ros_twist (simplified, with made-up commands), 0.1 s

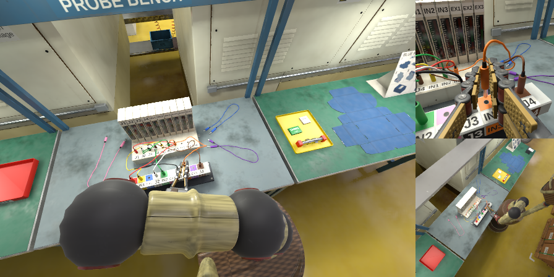R 352 215 184, 93 -32 -20, -33 -95 1, 12. Base. Camera 39 181 917, 50 -12 -85, -23 -97 0

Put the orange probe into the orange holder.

twist: {linear: {x: -0.025, y: -0.003, z: -0.032}, angular: {x: -0.09, y: 0.03, z: 0.00}}
gripper: {position: 0.007}
cmd_vel: {linear: {x: 0.000, y: 0.000}, angular: {z: 0.00}}
